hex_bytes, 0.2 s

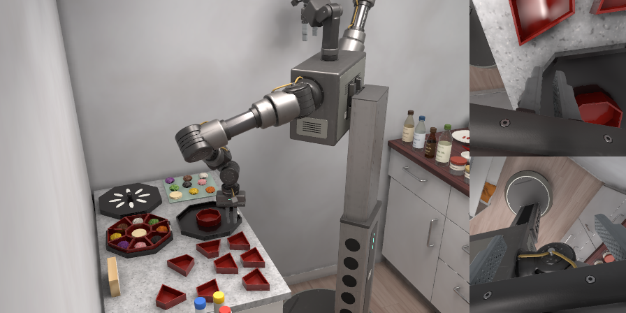R 312 398 2087, 0 100 0, 48 0 88, 110. L -46 1010 1598, 0 100 0, -100 0 6, 15. Base. Camera 1936, -1 42 91, 100 3 0

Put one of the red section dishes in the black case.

8008008008008008000009AE6918207FD7FD581DDA800800800
